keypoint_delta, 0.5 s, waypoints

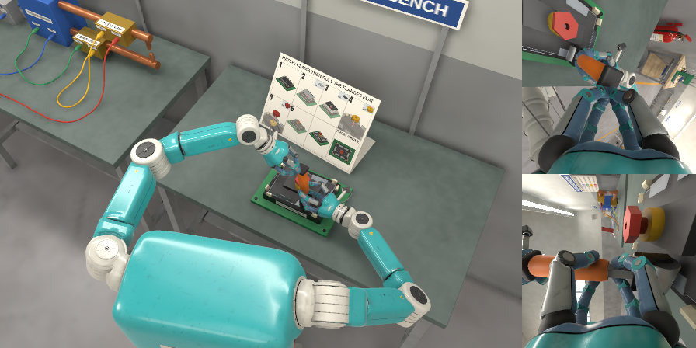R 88 1384 884, -78 2 63, -43 71 -56, 27, tips 0 -27 122, 14 0 121, 0 14 121, -27 0 122. L 58 1254 882, 65 74 -15, 62 -41 67, 0, tips 0 5 124, 4 0 122, 0 -5 122, -6 0 124. Base. Camera 1522, -3 82 57, 100 4 0

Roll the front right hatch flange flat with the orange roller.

R496518503491520489503494502t500523489i470500478m500471478r529500484 L513526513495503498495502498t500474480i469500473m500530474r535500468 B500500500
